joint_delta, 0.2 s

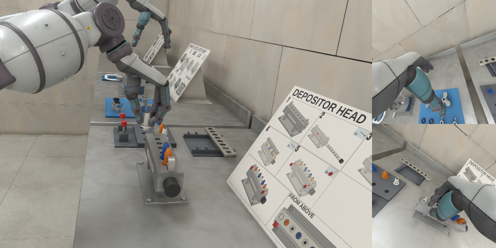R joints -34 83 91 119 74 -81 41, 592 -571 147, 0 0 -100, 94 -33 0, 6, tips 21 44 153, 34 69 155, 9 73 155. L joints 140 12 -73 82 -114 98 -115, 819 -127 298, 0 0 -100, -100 0 0, 119, tips 21 13 152, 30 -130 154, 6 -130 154. Torso joints 280. Camera 207 -1337 399, 53 80 -29, 84 -53 9

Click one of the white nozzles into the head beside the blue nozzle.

R489489520443515510430494t501513496i498495499m500493497 L500499502499499502499500
